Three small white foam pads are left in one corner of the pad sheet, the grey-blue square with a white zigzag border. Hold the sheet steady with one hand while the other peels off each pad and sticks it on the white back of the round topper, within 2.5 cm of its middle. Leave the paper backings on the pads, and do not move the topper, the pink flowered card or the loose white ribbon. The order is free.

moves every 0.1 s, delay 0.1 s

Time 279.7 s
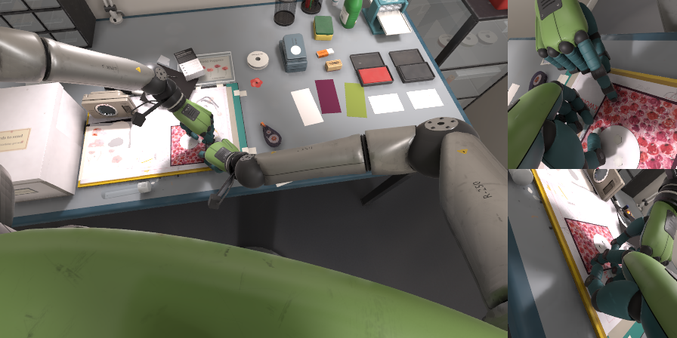C566 R468670324496598517425486565000t532578594i529610621m506540564r490538559l478537555e566589296 L454670346500600500411500545004t517467606i518439608m506456574r490460566l479461560e391562320

hold
Ri500498501
Ri500499501
Ri500498501
Ri500499501
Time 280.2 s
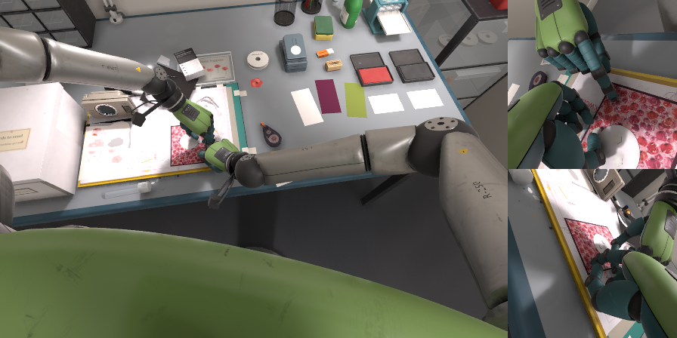C566 R468670324496598517425486565000t532578594i529610621m506540564r490538559l478537555e566589296 L454670346500600500411500545004t517467606i518439608m506456574r490460566l479461560e391562320

hold
Ri500499500
hold
hold
hold
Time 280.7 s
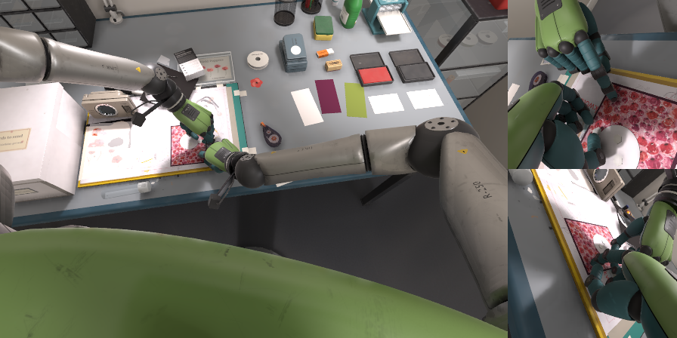C566 R468670324496598517425486565000t532578594i529609621m506540564r490538559l478537555e566589296 L454670346500600500411500545004t517467606i518439608m506456574r490460566l479461560e391562320

hold
R500499500
R500497500
R501497498i500499501 L500500500500504500500
R501497496i500501500 L500500500500508500500
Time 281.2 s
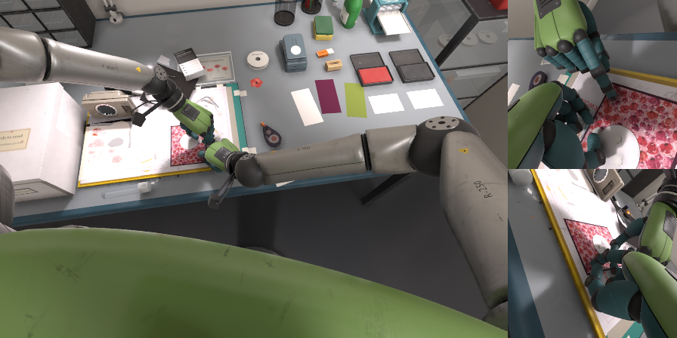C566 R469669324496598517425486565000t532578594i529609621m506540564r490538559l478537555e566588296 L454670346500600500411500546004t517467606i518439608m506456574r490460566l479461560e391562320

R502498494 L500500500500512500500
R503500493 L500499500500515500500
R502502495 L500499500500516500500
R500502498 L500500500500517500500
L500500500500517501500
